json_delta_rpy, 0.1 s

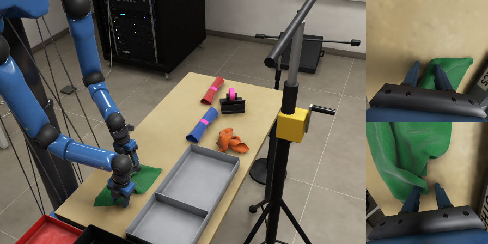R 443 -164 20, -21 0 -98, 98 0 -21, 40. L 365 38 20, 20 1 -98, 98 -1 20, 40. Base. Camera 1189 -912 1165, -40 69 -60, 89 46 -6

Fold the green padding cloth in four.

{}
